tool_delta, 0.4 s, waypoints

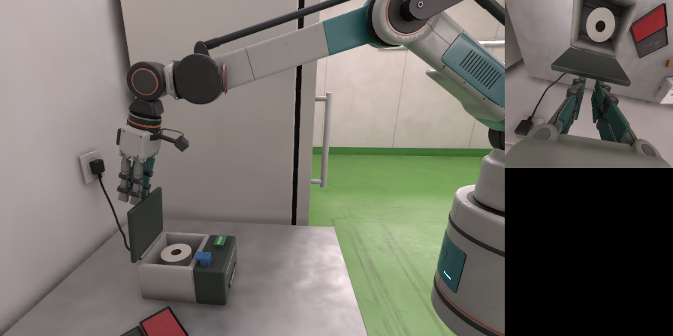R -274 239 559, -30 95 4, -13 0 -99, 19. Camera 479, -1 32 95, 100 2 0

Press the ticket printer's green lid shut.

R581500516500522499501
